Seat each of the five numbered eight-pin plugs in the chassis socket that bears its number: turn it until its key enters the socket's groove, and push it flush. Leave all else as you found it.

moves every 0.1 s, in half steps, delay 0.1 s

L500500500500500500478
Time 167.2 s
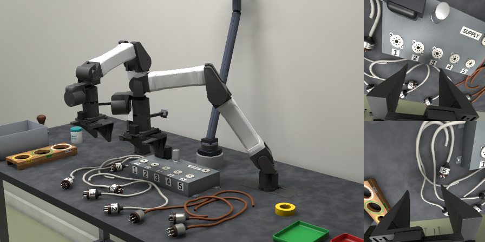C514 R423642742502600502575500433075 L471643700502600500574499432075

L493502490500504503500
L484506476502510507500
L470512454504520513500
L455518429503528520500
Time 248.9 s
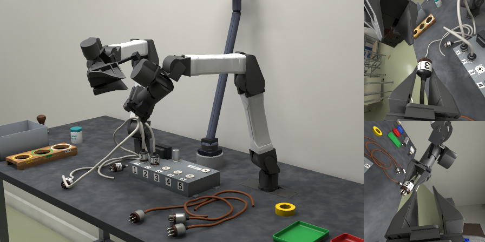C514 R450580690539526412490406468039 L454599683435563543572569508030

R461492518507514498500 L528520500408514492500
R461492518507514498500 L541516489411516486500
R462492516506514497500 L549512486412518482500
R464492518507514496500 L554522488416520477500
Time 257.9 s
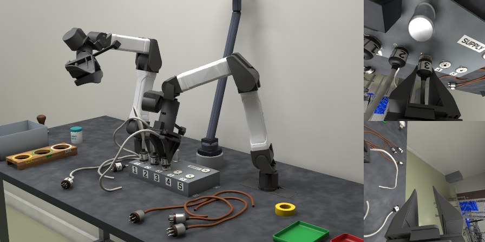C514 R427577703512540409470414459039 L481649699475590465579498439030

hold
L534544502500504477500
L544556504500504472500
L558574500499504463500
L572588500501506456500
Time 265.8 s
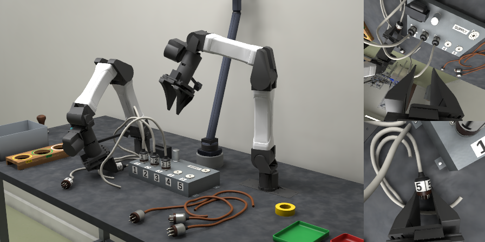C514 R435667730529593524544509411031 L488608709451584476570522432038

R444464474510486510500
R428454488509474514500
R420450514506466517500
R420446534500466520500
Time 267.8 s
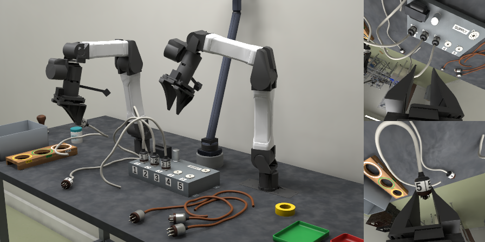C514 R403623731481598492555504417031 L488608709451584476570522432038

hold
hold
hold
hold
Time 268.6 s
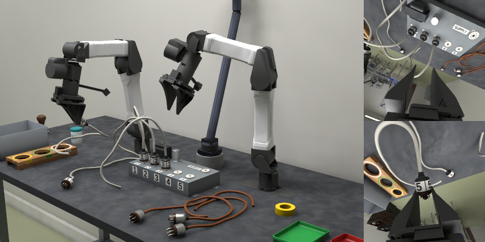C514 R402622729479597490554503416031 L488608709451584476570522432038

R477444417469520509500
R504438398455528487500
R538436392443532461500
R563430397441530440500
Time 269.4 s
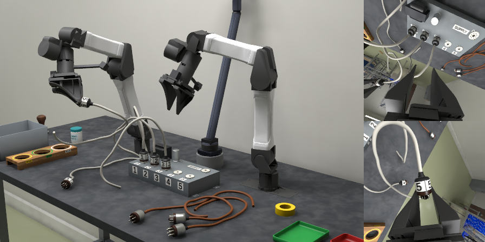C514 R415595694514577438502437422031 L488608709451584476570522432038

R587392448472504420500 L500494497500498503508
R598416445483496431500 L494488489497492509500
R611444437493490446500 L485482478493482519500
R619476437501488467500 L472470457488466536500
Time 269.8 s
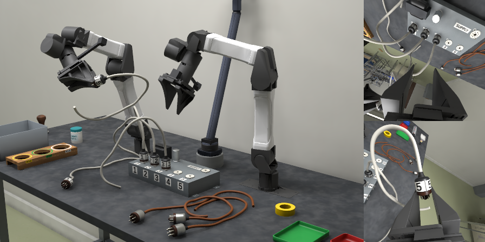C514 R432578683545551427467434433031 L487607708449582473572523434046

R626494441505488483500 L466458437484454548500
R629504453506490494500 L470442424483446558500
R628508460503492497500 L477430417483442567500
R618510470501492499500 L490420418486444572500
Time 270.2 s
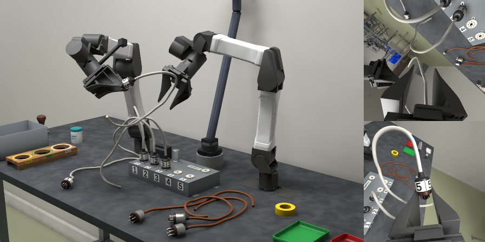C514 R457579671555550433465441427031 L480597695438557447578544456046

R606508474 L503414419487444574500
R576502485499496499500 L517414422490446574500
R549496492 L523422425490452571500
R527490498 L517452439492468551500
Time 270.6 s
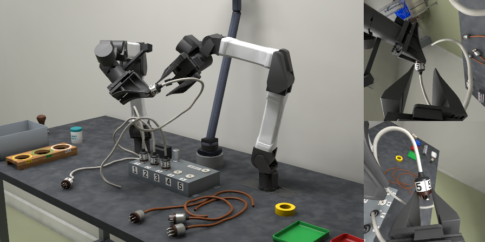C514 R474583665558551436467443425031 L481581679444520420559578478046

L506480453498484525500
L501496467497492509500
R503486503 L500500480497498503500
hold
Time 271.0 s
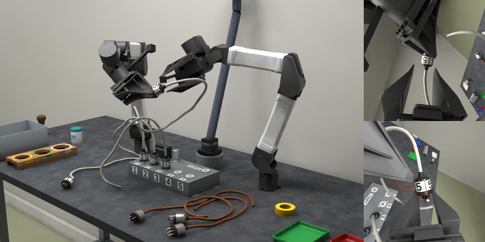C514 R477583665558551436467443425031 L482577670451509413547587482046

hold
hold
hold
hold
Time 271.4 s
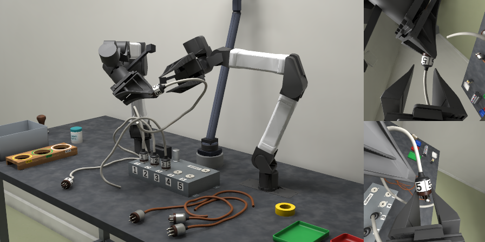C514 R477583665558551436467443425031 L482577670450509414547586481046

hold
hold
hold
hold
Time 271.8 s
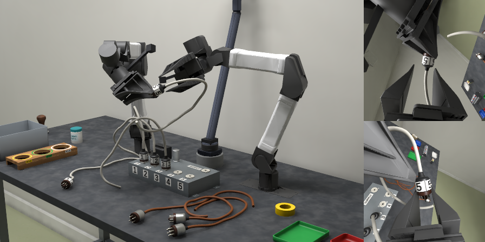C514 R477583665558551436467443425031 L482577670450508414547586481046

hold
L499504499501496501497
L496512496504494501500
L490518485504492501500
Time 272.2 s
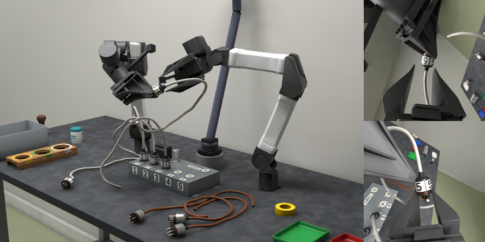C514 R476583665558551436467443425031 L482578670451509413547587482043

L485520478506492503500
L485514469
L487506468
L488502475
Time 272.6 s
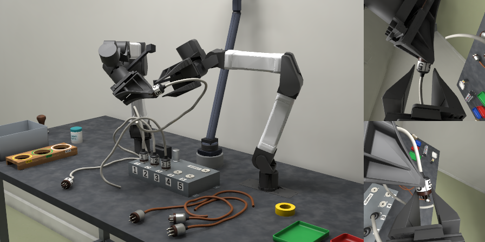C514 R477583665558551436467443425031 L479581665455511411546588487043

L491498483499500501487
hold
R503486503496498499500 L499498496500502500500
R504486501493492499500 L501500499504508499500
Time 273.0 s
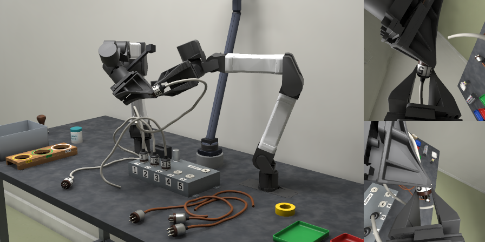C514 R476583665557551436467443425031 L478580662455510411546588486031

R507486501489484500500 L501500501507516498500
R508486500484474502500 L500500503511526497500
R510488498482466505500 L499500501515536495500
R510488498479462505500 L499500501520540494500
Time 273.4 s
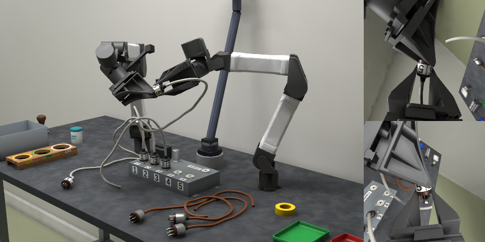C514 R476583664563549440476439425031 L478580662444516419546587485032

R510490501479462505500 L497498506520540494500
R510492504483468503500 L499500507515534495500
R511494505487476502500 L501500504510524498490
R510494510490484502500 L501498504504514499490
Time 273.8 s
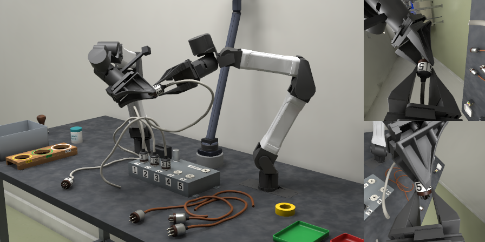C514 R477583663572546448492431428031 L477581663427526436545588484032

L503496503501506499490
hold
hold
R507494510
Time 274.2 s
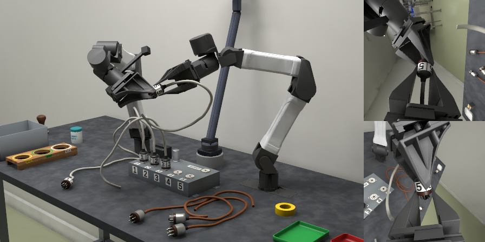C514 R477582663572547449493431428031 L477581662426527438544588485031

hold
hold
hold
hold
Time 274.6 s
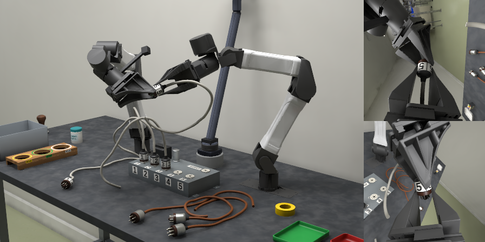C514 R477582663572547449493431428031 L477581662426527438544588485031

hold
hold
hold
hold
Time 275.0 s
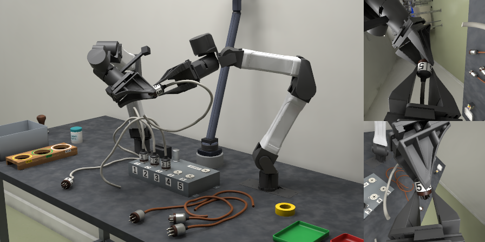C514 R477582663572547449493431428031 L477581662426527438544588485031

hold
hold
hold
hold
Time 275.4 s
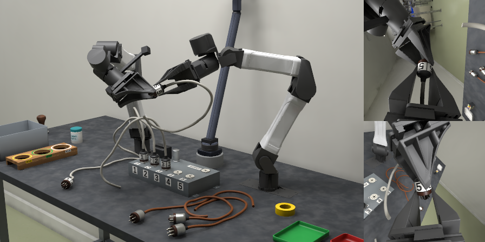C514 R477582663572547449493431428031 L477581662426527438544588485031

hold
R507494510492490500510
R507494510492490500508
hold
R507496507494492497500
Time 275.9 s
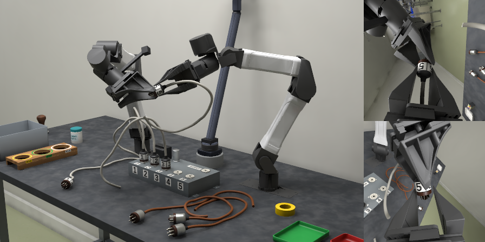C514 R477582663573546449495430429039 L477581663426527439545588485031

R506496506
hold
L504492501
R501498504 L507490504
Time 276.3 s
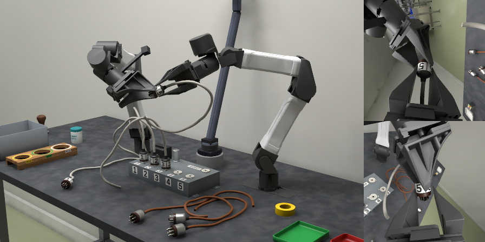C514 R477582663574545450496429430039 L477581663426528439545588484031

R497498506500498500500 L513484504
R493496507 L521480507
R480494512503500500500 L527486507496502493500
R461492518504506501500 L528510502487508471500
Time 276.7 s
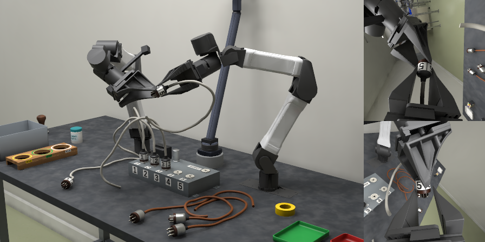C514 R477581664574545451496429430039 L479581664426529439547587484031

R444492518504512501500 L524540495478518445500
R431494517500516503500 L520564491476528427500
R428492517496518504500 L520576483479534421500
R427486518492522506500 L527578481484540418500
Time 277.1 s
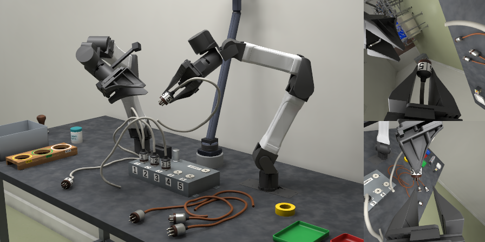C514 R467580668570547446492430429039 L484589663432546443570563467031

R427484521490524507500 L537578485492546420500
R427488524490524507500 L542578494500550422500
R427492527490524507500 L548586502506548431500
R428496531492524506500 L548600516509538448500
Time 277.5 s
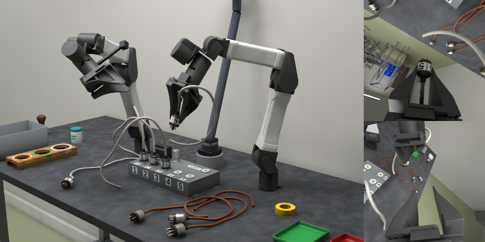C514 R452578671559546434484426434039 L492606661453577457578515440031

R430498535492526506500 L546612530508526466500
R433500541492526509500 L537618539505512483500
R436504546492526509500 L523612551
R439508549492526509500 L505590564
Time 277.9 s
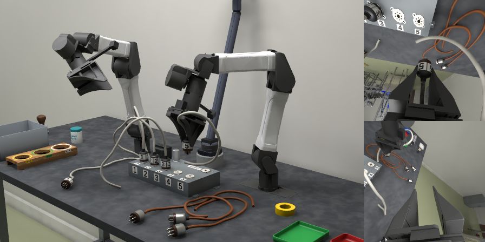C514 R438578678544545422477422442039 L500628666469590470567498426031

R441514552493528507500 L495566565
R442516555493528507500 L492540551
R449518553493526507500 L496520530
R456520552493524507500 L497510514
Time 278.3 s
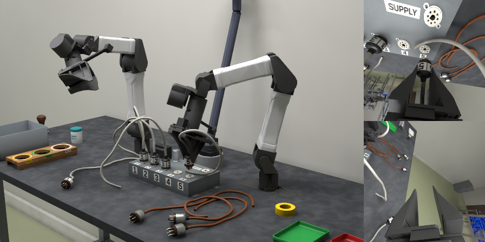C514 R426580688526543413472418451039 L500642678468590470566499425031

R470518543494520506500
R478512531496514504500
R488506519497508503500
R494504509
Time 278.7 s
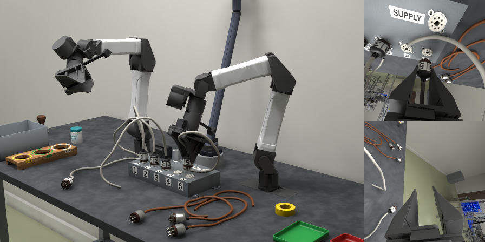C514 R419584696512540409469415458039 L500643679468590470566499425031

R499502504500502500500
hold
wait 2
L501506501
L503510500499502499500
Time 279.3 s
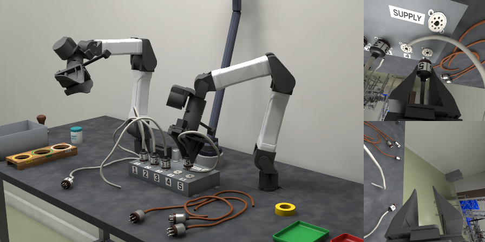C514 R418585697511540409469414459039 L500643679468590470566499425031

L506516500
L506518500497502500500
L506516500
L503508500
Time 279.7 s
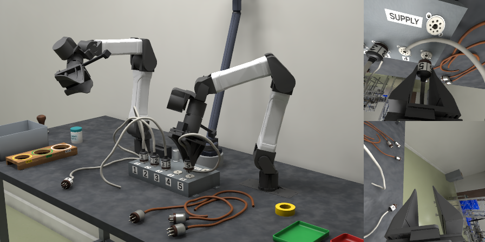C514 R418585697511540409469414459039 L501646680469590470566498425031

L501504501
hold
hold
hold
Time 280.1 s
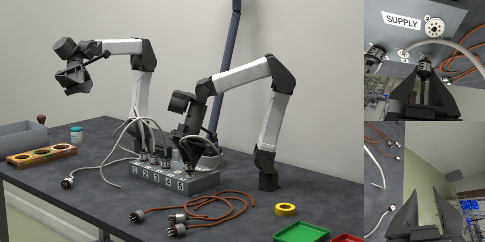C514 R418585697511540409469414459039 L501647680468590470566498425031

hold
L501502499
L501504499
L504506501
L510510504500496494500
L517514503501492490500
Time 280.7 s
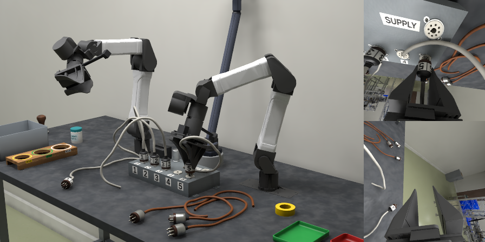C514 R418585697511540409469414459039 L501648680468590469566498425031

L524520504503500486500
L531524505504508482500
L534528508504512482500
L537530508504512482500
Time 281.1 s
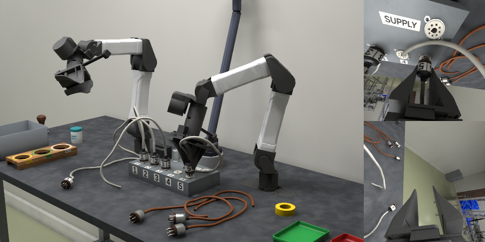C514 R418585697511540409469414459039 L501649679469590469566497425031

L538530506505506480500
L538530506504498479500
L538530506504496479500
hold
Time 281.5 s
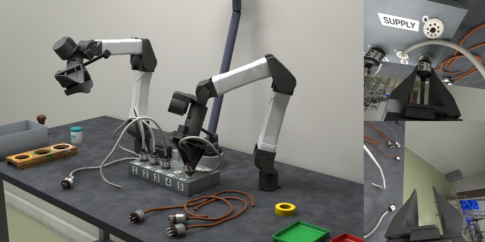C514 R418585697511540409469414459039 L501649679468590469565497424031

hold
L534526508504494482500
L533522507504488484500
L528522508503486486500
L524522509
